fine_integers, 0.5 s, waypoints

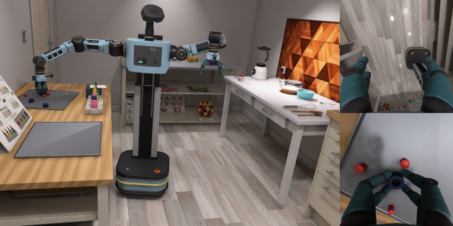R 213 -730 865, 0 0 -100, 76 65 0, 19, tips 19 -16 132, 19 19 131, -19 18 131, -19 -19 131. L 388 418 1124, 0 0 -100, 0 -100 0, 112, tips 19 66 131, 19 -66 131, -19 -66 131, -19 66 131. Base. Camera 2204 143 1482, -94 2 -33, 0 100 7
21308,-73032,86508,-13112,-28504,-41,1854,1864,-1604,13154,1857,1870,13114,-1857,1835,13103,-1857,-1888,13093,38834,41808,112370,-31416,-12,33,11170,1857,6606,13106,1857,-6612,13103,-1857,-6612,13102,-1857,6607,13105,0,0,0

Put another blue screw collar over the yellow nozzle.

21320,-72998,86313,-13114,-28515,-17,0,1872,-460,12813,1857,421,12622,-1857,432,12648,-1857,-457,12632,38809,41827,112368,-31421,-12,16,11170,1856,6606,13106,1857,-6612,13103,-1857,-6612,13102,-1857,6607,13105,-8,-9,3
